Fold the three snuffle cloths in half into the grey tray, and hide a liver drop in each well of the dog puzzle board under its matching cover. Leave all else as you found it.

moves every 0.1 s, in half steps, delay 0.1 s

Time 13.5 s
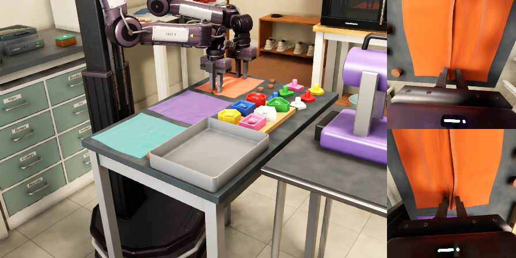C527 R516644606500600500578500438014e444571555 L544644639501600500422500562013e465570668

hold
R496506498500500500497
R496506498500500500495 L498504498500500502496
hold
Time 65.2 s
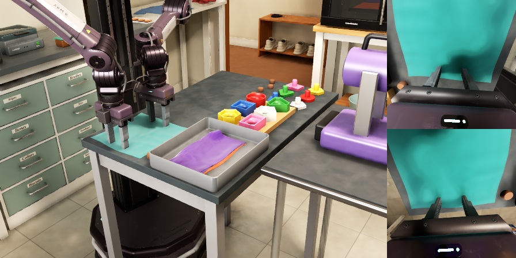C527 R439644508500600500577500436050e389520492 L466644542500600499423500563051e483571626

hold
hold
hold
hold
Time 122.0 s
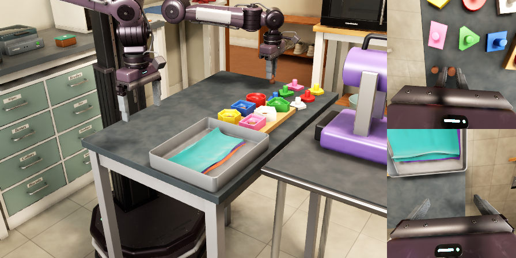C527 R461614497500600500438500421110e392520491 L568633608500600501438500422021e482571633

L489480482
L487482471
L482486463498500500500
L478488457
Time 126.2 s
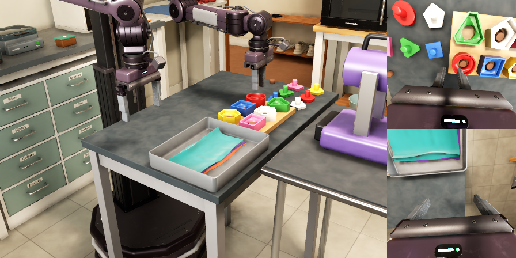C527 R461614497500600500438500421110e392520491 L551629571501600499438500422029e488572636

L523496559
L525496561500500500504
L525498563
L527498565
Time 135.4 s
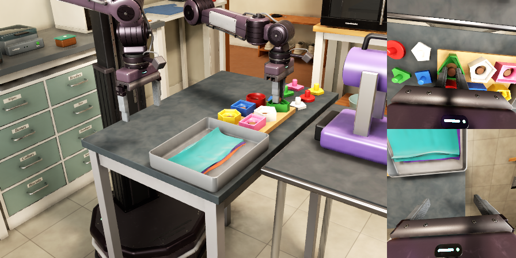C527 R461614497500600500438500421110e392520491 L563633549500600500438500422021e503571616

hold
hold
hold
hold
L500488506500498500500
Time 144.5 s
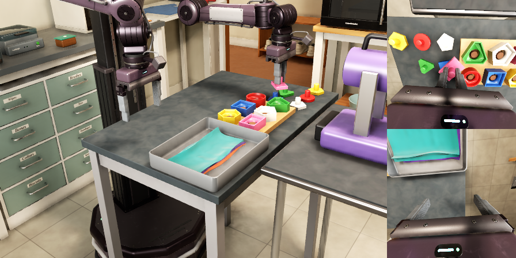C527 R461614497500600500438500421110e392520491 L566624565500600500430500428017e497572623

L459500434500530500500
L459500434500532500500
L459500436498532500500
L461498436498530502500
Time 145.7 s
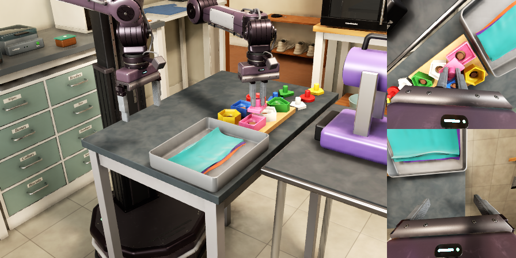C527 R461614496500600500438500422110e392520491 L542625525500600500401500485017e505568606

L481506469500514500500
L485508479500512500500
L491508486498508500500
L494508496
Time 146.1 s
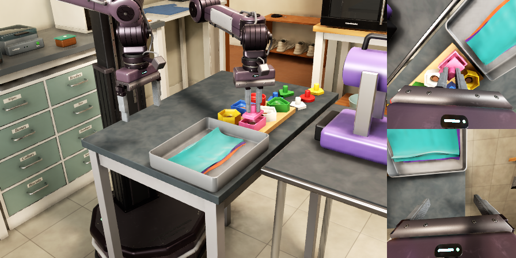C527 R461614496500600500438500422110e391520491 L538627518500600500400500495017e508565601

L498506500
hold
hold
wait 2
L500498504
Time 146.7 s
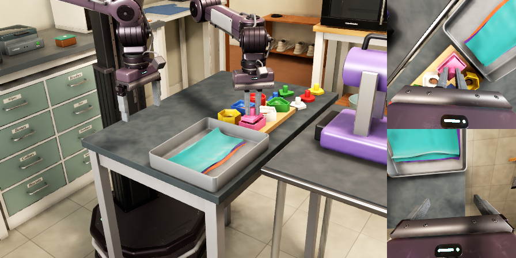C527 R461614496500600500438500422110e391520491 L538628517500600500400500495017e508565601

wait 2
L502500506
L502502506500502500500
hold
L500502504
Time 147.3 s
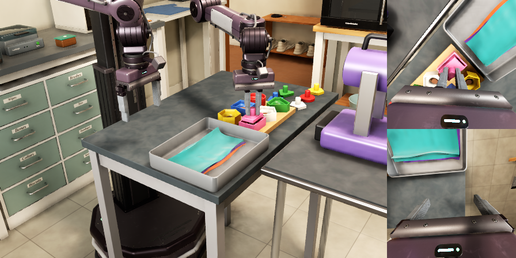C527 R461614496500600500438500422110e391520491 L538629518500600500400500496017e508565601

L500502504
L500504502
L500504502
L500504504
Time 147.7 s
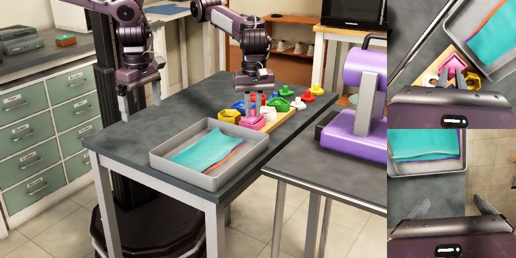C527 R461614496500600500438500422110e391520491 L538630518500600500400500496017e509565601

L500504504
L500506502
L500506504
L500506504
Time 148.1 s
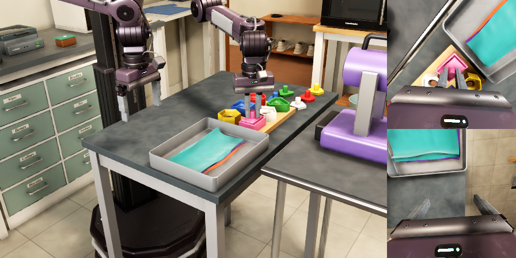C527 R461614496500600500438500422110e391520491 L538631518500600500400500496017e509565601

hold
hold
hold
L500502504500500500523
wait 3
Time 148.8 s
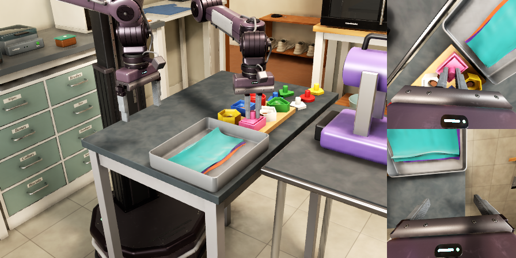C527 R461614496500600500438500422110e392520491 L538632518500600500400500496017e509565601

hold
hold
hold
hold
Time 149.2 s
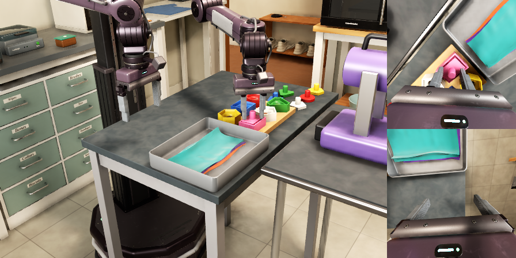C527 R461614496500600500438500421110e392520491 L538632518500600500400500496040e509565601

hold
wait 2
Le496498494
L500498502e490500496
Le488502497
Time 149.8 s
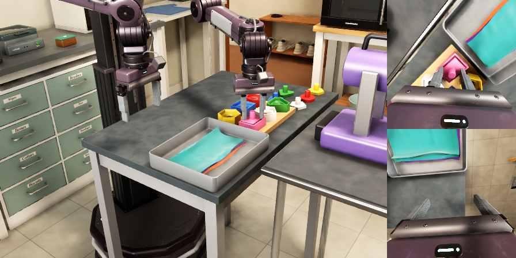C527 R461614496500600500438500422110e391520491 L538632518500600500400500496040e509565602

L500498504500500500500
Le492500494
L500488502
L498476502
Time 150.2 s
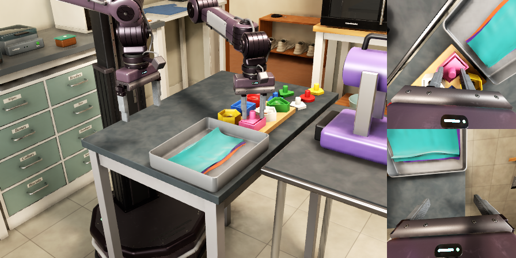C527 R461614496500600500438500421110e391520491 L538632518499600500400499496040e506566602

L500472502
L500474504
L504476508
L509480512
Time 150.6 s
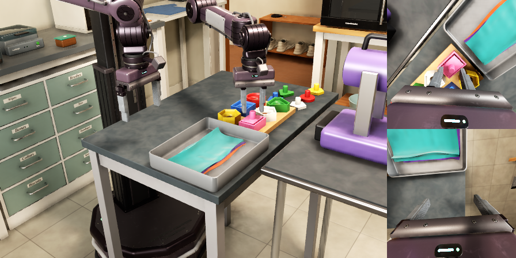C527 R461614496500600500438500422110e392520491 L538626518500600500400500496040e505566602

L515484519500498500500
L521488525500496500500
L527490531500496500500
L532492537500496500500
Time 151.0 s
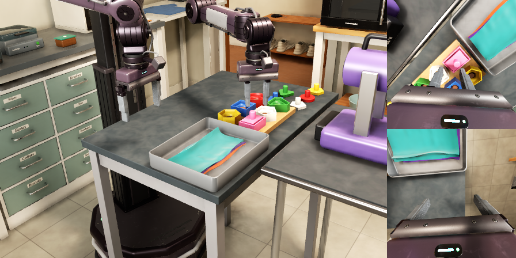C527 R461614496500600500438500422110e392520491 L542623522500600500400500494040e504567604

L534494542500494500500
L538496544500494500500
L542494546500494500500
L544494550500494500500
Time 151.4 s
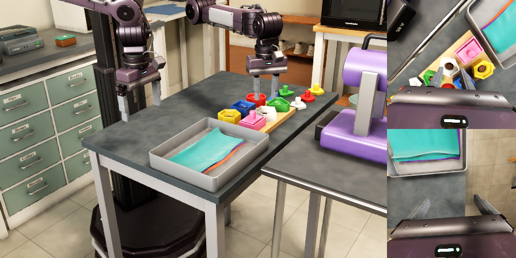C527 R461614497500600500438500422110e392520491 L550622531500600500400500490040e504568609

L547496554500494500500
L547498556500492500500
L549498558500492500500
L551496558500492500500
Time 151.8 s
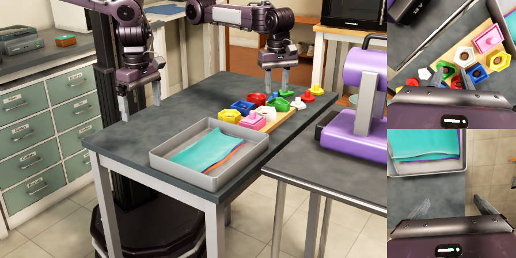C527 R461614497500600500438500422110e392520491 L561621542500600500401500485040e504569613

L551498560500492500500
L553498560500492500500
L553498560502492500500
L553498558502492498500
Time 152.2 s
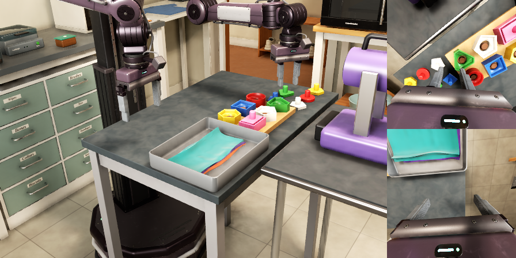C527 R461614497500600500438500422110e392520491 L573621555499600500402499479040e505570615

L553500560500492498500
L551502560500492500500
L549502556500492500500
L549502556500494500500
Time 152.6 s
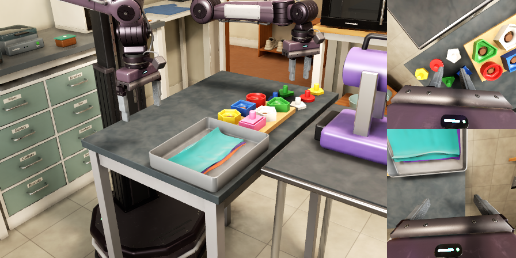C527 R461614497500600500438500422110e392520491 L584621567499600500404500473040e509570617

L547502554500494500500
L544502550500492500500
L542504548500494498500
L538506544500494498500
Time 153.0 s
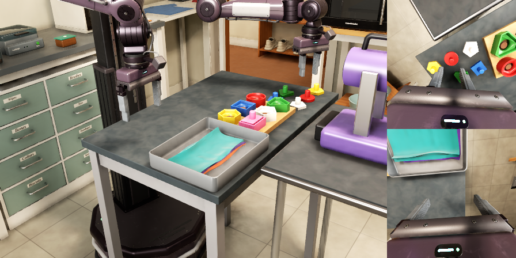C527 R461614497500600500438500421110e392520491 L595622579499600500405499468040e514568618

L534504540500494500500
L532504537500494500500
L528512533
L521522529500498500500
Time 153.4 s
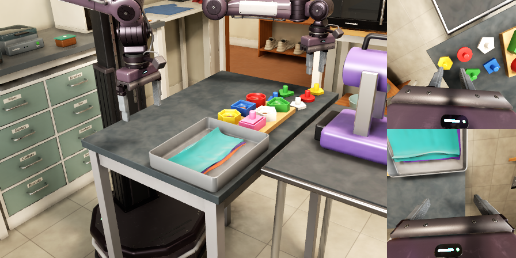C527 R461614497500600500438500421110e392520491 L603624587499600500407499464040e519567620

L515530521500498498500
L509538514500498498500
L502544508
L500542502
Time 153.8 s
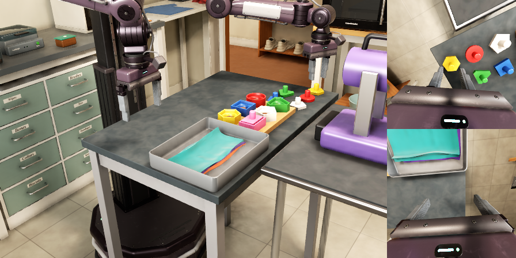C527 R461614497500600500438500422110e392520491 L606632591500600500407500463040e522566622

L498536500
L498528500
L498518500
L498510502
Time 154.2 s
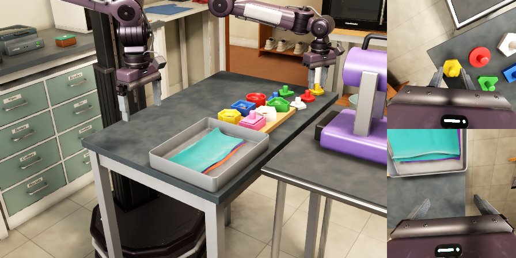C527 R461614497500600500438500422110e392520491 L607640591500600500407500463040e524565622

hold
hold
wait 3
L496498498
hold
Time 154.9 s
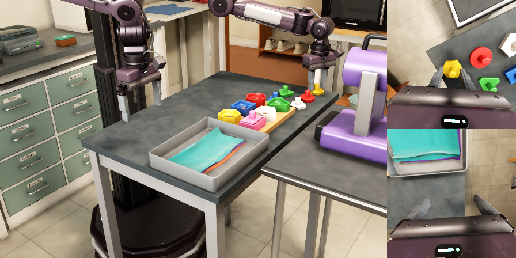C527 R461614497500600500438500422110e392520491 L607641591500600500407500463040e524565623

hold
L496498500
hold
L498498500500500500497
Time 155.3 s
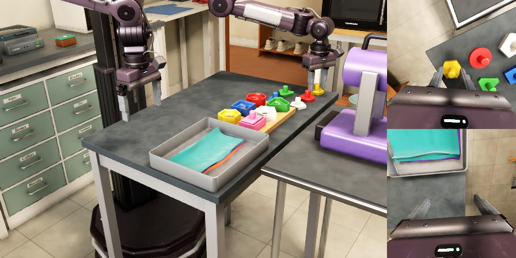C527 R461614497500600500438500422110e392520491 L606641591500600500407500463040e524565623

hold
hold
hold
L498498502500500500497
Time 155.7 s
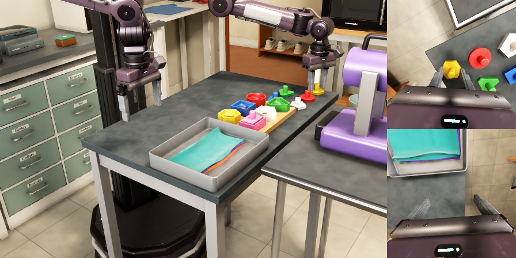C527 R461614497500600500438500421110e392520491 L606641591500600500407500463037e524565622

hold
L498498502500500500497
hold
L498498500500500500497
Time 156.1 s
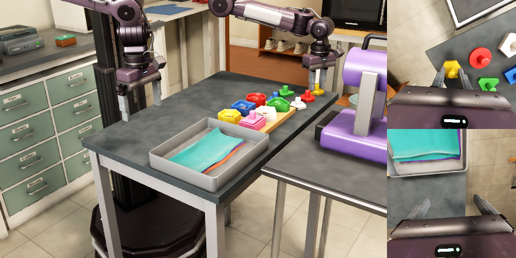C527 R461614497500600500438500421110e392520491 L606641591500600500407500463031e524565623

hold
L498498500500500500497
hold
L498498502500500500497
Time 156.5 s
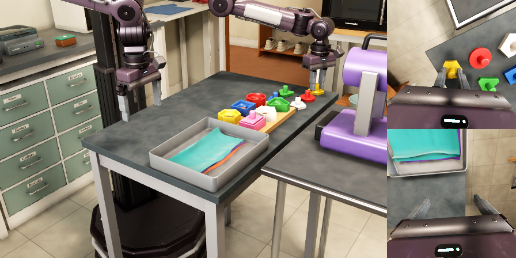C527 R461614497500600500438500422110e392520491 L606641591500600500407500463025e524565622

hold
L496498500500500500497
L496498500
L498498502500500500497
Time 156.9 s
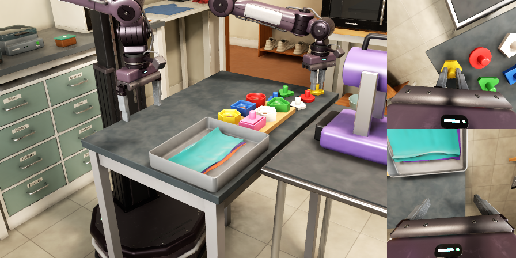C527 R461614497500600500438500422110e392520491 L606641591499600500407500463019e524565622

L498498502
L498498500500500500497
hold
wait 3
Le510496506
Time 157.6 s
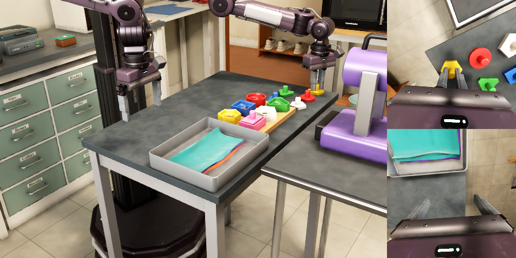C527 R461614497500600500438500422110e392520491 L606641591499600500407499463017e525565622

Le519494513
Le523490517
Le527486515
Le529484515
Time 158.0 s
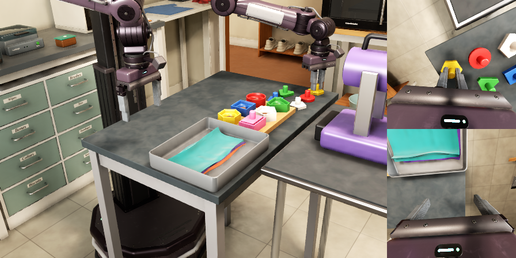C527 R461614497500600500438500421110e392520491 L606641591500600500407500463017e527564625

Le531482515
Le533480514
Le535476514
L498488502e525482511
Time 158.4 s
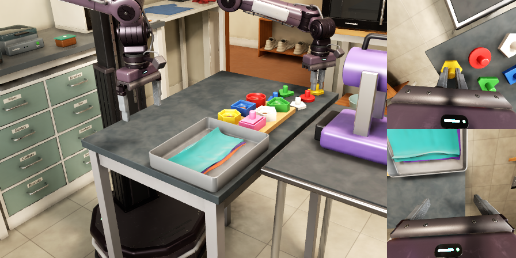C527 R461614497500600500438500422110e392520491 L606641591500600500407500463017e533561628

L498474502e508494504
L498464500e500500496
L498462500e498500494
L498464500e500500492
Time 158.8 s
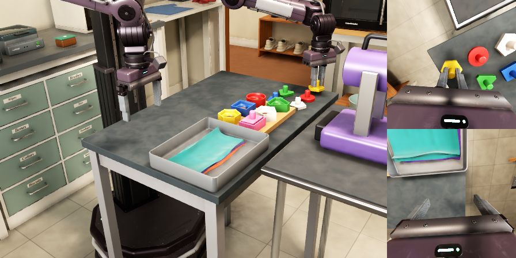C527 R461614497500600500438500421110e392520491 L606637591499600500407500463017e535559630

L496468500e500500490
L494472496
L490474494500498500500
L481478489
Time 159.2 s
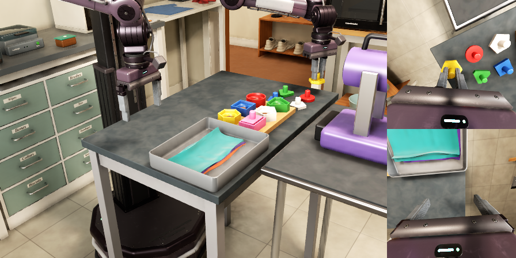C527 R461614497500600500438500422110e392520491 L606630591499600500407500463017e534560628

L471484483500496500500
L463488476
L455490472500496500500
L450490466500494500500
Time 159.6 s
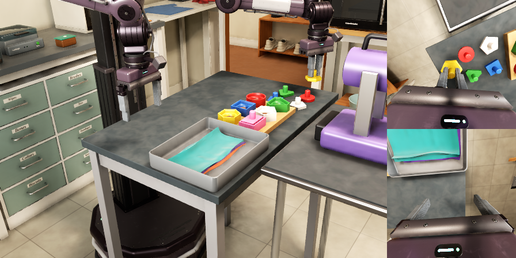C527 R461614497500600500438500422110e392520491 L601627587500600500408500460017e529563624

L446490462500494500500
L442492461500494500500
L438494459500492500500
L436494455500492500500e461510478
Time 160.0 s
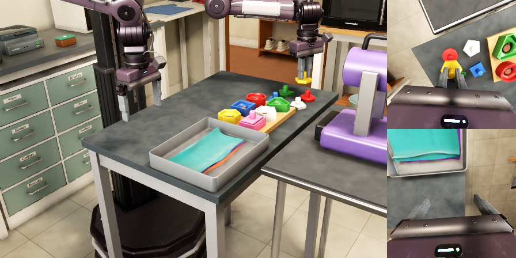C527 R461614497500600500438500421110e392520491 L589625579500600500410500456017e519567618

L434494453500492500500e463508480
L432496453500492500500
L430496451500492500500
L430496449500492500500
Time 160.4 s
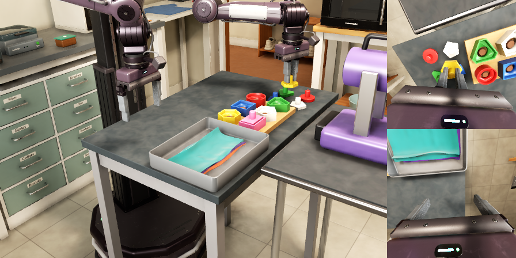C527 R461614497500600500438500422110e392520491 L575624568500600500413500451017e509569614

L428498449500492500500
L428498449500492500500
L430500451500492500500
L430500453498492500500
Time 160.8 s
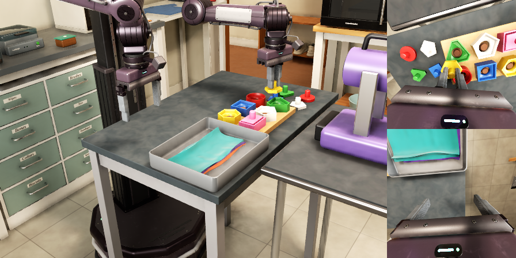C527 R461614497500600500438500421110e392520491 L559624557501600501416501445017e501570614

L432500453498492500500
L434502455500492502500
L438502457500492502500
L442502459498492500500
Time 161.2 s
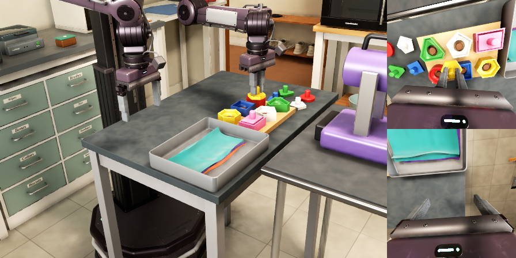C527 R461614497500600500438500422110e392520491 L544624546500600501420501440017e497571615

L444502461498494500500
L448502464500494500500
L454500468500494500500
L459504472498494500500
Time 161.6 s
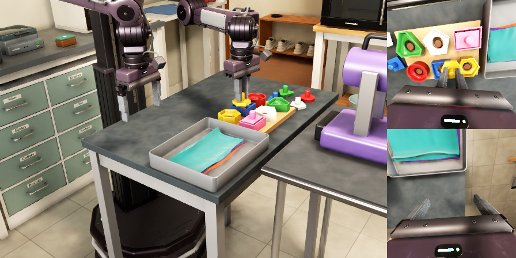C527 R461614496500600500438500422110e392520491 L531625537501600500424501436017e497571614

L463506476498496500500
L473508483500498500500
L484510491
L492510496
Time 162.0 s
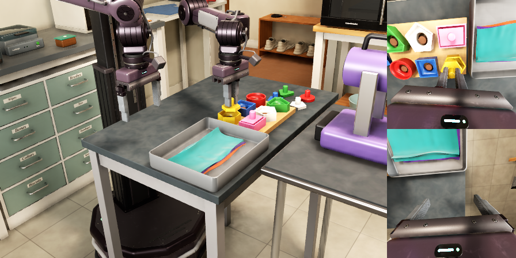C527 R461614496500600500438500421110e392520491 L523627531501600500426501433017e498570613

L496506500
L500502502
hold
hold
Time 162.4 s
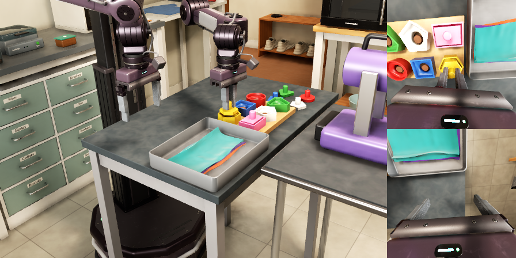C527 R461614496500600500438500421110e392520491 L522628530501600500426501433017e499570613

hold
hold
L500500504
L502500506
L502498506500498500500
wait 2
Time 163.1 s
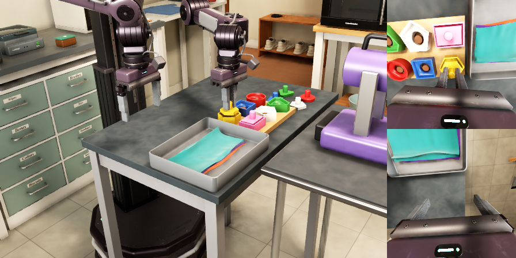C527 R461614496500600500438500422110e392520491 L522629530501600500426501433017e499570613

L500500502
hold
L500500502
L500502502498502502500
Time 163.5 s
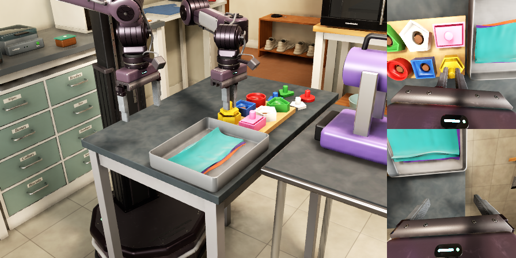C527 R461614496500600500438500422110e392520491 L522629530501600500426501432017e499570613

L500502502
L500502502
L500504502
L500504502
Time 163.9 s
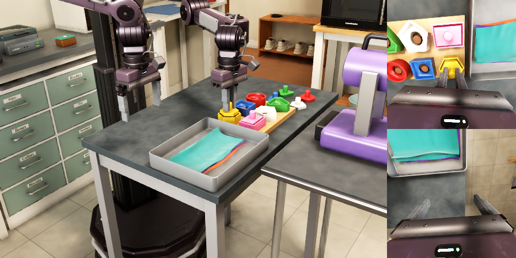C527 R461614496500600500438500422110e392520491 L522630530500600500426499433017e499570613

L500504502
L500504504
L500506504
L500506504
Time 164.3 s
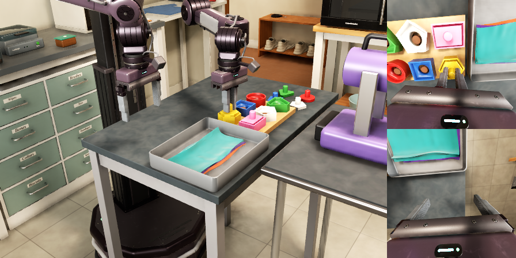C527 R461614496500600500438500421110e392520491 L522631530500600500426500433017e500570613

L500506502
hold
hold
L498502502500500500523
hold
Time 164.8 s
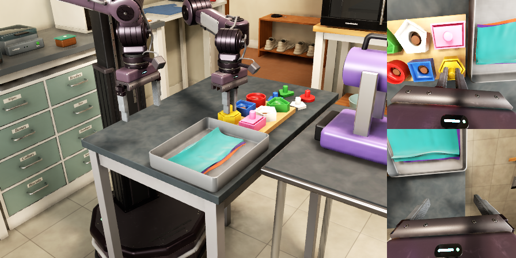C527 R461614497500600500438500422110e392520491 L522632530500600500426500433017e501570613

hold
hold
hold
hold
